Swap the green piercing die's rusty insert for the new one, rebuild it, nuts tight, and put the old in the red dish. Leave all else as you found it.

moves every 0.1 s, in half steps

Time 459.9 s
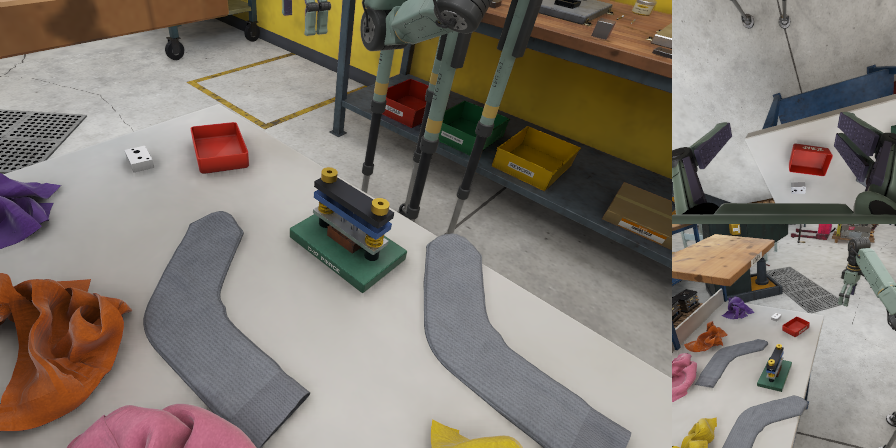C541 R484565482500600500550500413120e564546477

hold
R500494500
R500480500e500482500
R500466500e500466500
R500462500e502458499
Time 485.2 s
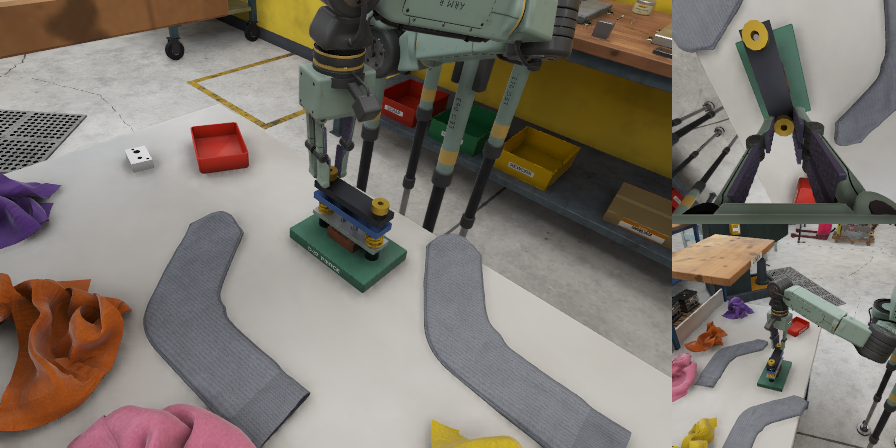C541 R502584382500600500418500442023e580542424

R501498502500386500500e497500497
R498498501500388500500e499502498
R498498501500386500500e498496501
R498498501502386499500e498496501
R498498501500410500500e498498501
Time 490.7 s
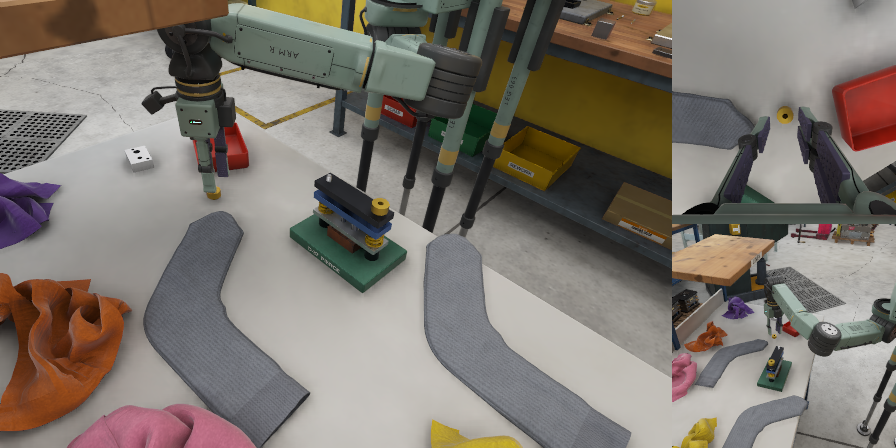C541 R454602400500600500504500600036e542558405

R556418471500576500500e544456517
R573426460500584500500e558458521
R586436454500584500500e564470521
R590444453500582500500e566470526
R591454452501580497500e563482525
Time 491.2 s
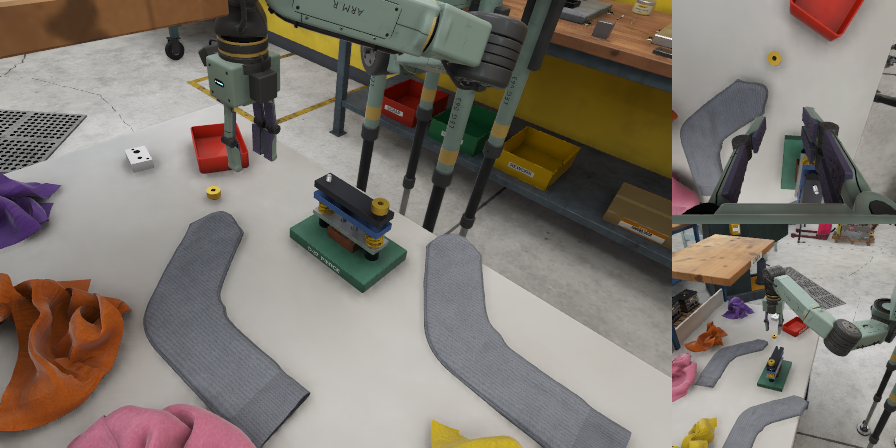C541 R474584389500600500570500572046e556548410

R595458449499580498500e560484526
R597464450500582500500e558484527
R600468447500582500500e555492526
R598474448499582498500e550486529
R598480446499582498500e545492527
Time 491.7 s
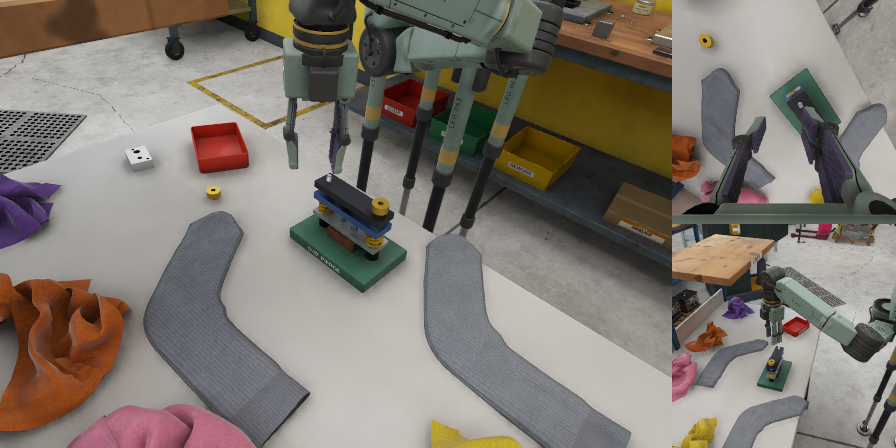C541 R499576376500600500600500508046e572545417

R600486447499586498500e544488529
R598494448500588500500e539500523
R581504458500580500500
R557516470499564498500
R530516483499538498500
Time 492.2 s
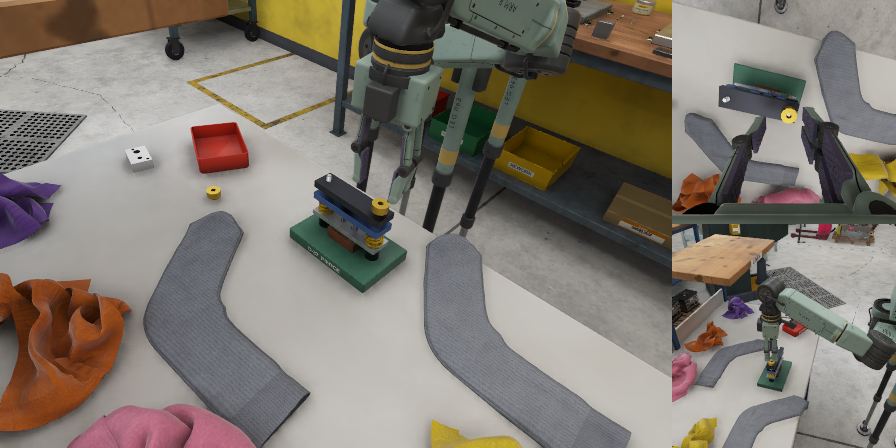C541 R519576365500600500584500445046e581547422

R511508494499516498500
hold
hold
hold
R500512500500506500500
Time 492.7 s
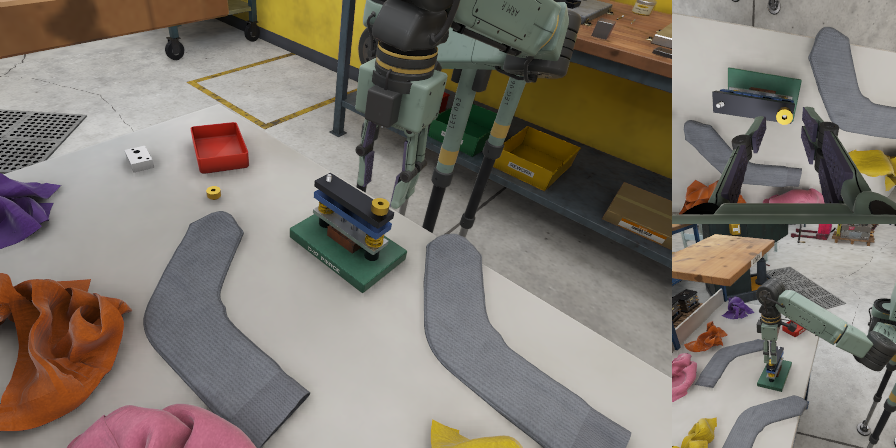C541 R519576365500600500582500442046e581548422

R498524501500512500500
R500534500500514500500
R499534498500514500500e510506505
R500528500500512500500e509494508
R500518500500508500500e505488509
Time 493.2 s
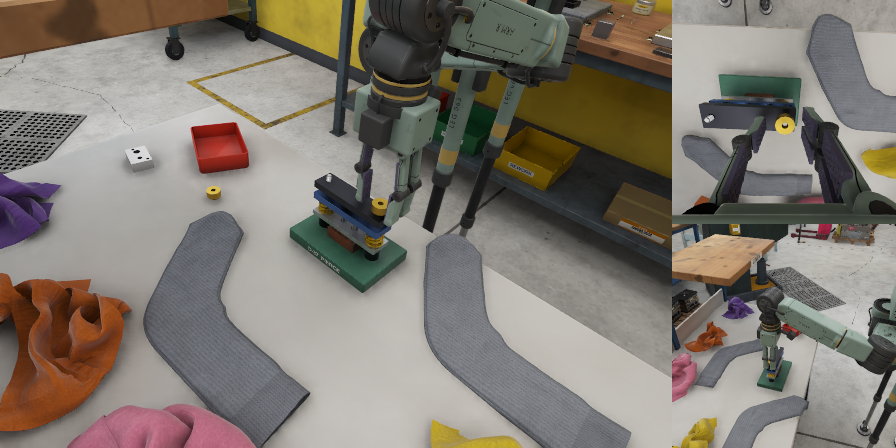C541 R519584365500600500574500433046e583550422

Re504494505
hold
hold
hold
R500500500500500500469
hold
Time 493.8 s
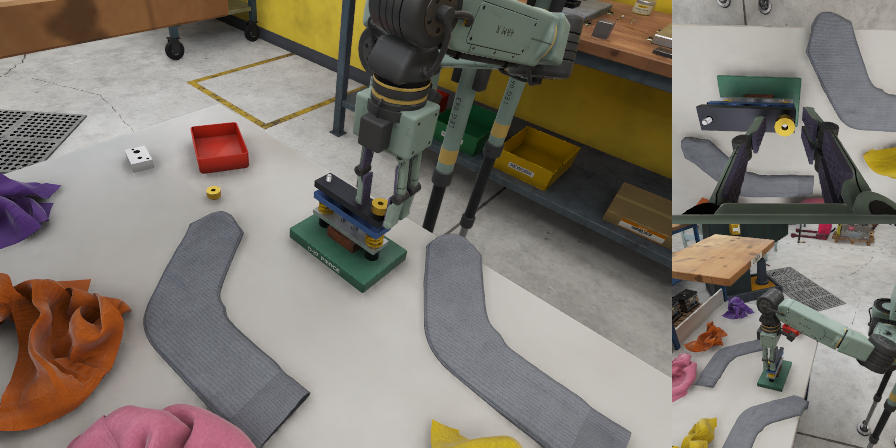C541 R519585365500600500574500433046e584549423

hold
hold
hold
hold
hold
